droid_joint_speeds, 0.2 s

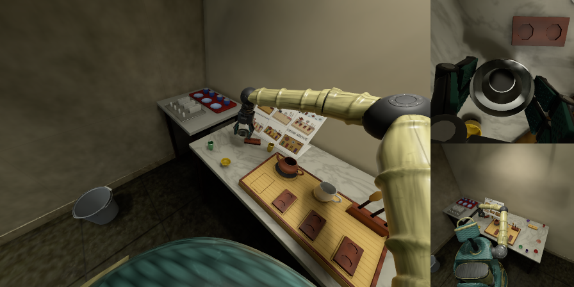R joints 104 9 68 76 -72 -75 68, 826 133 120, 2 0 -100, -9 -100 -1, 75. Torso joints 618. Base. Camera 128 31 653, 69 28 -67, 38 -93 0

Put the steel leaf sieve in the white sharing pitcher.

[0.22, 0.49, -0.02, 0.64, -0.02, 0.01, 0.12, 0.42, 0.004, 0.000, 0.000, 0.00]
